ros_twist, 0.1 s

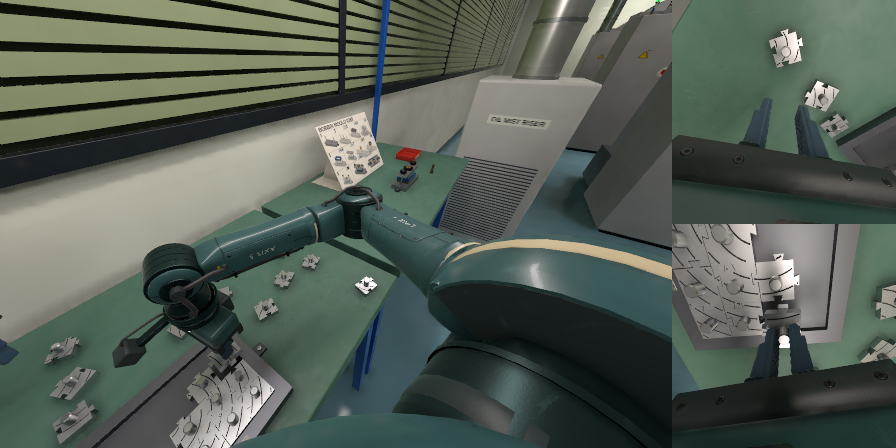R 384 -21 63, 1 0 -100, 91 41 1, 13. L 580 262 110, 0 0 -100, -64 -77 0, 28. Base. Camera 96 -56 495, 62 -52 -59, -64 -77 0

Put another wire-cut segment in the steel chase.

right_twist: {linear: {x: -0.008, y: 0.006, z: -0.017}, angular: {x: 0.01, y: 0.00, z: 0.04}}
right_gripper: {position: 0.000}
left_twist: {linear: {x: 0.000, y: 0.000, z: 0.000}, angular: {x: 0.00, y: 0.00, z: 0.00}}
left_gripper: {position: 0.028}
cmd_vel: {linear: {x: 0.000, y: 0.000}, angular: {z: 0.00}}
